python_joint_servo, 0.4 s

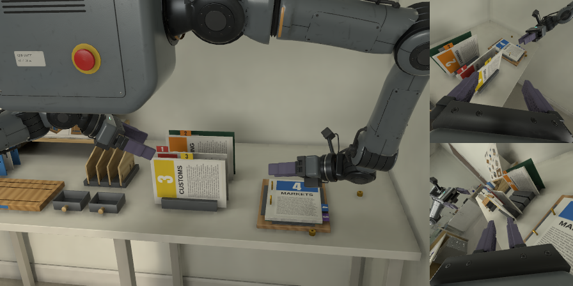R joints 19 84 -86 97 16 56 -107, 282 -337 154, 28 93 -25, 77 -37 -52, 26. L joints -38 18 -22 144 -39 -44 -171, 224 -16 238, 39 -73 -56, -88 -47 0, 94. Torso joints 525. Base. Camera -711 -369 673, 90 17 -41, 17 -98 -4
right.servo_j([0.334, 1.463, -1.503, 1.690, 0.280, 0.978, -1.872])
right.gripper.move(0.026)
left.servo_j([-0.658, 0.317, -0.383, 2.506, -0.687, -0.770, -2.979])
left.gripper.move(0.094)
torso.move(0.525)
base.move(0.000, 0.000, 0.000)

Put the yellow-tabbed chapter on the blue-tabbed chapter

right.servo_j([0.516, 1.499, -1.463, 1.838, -0.161, 0.821, -2.273])
left.servo_j([-0.658, 0.317, -0.383, 2.507, -0.688, -0.771, -2.977])
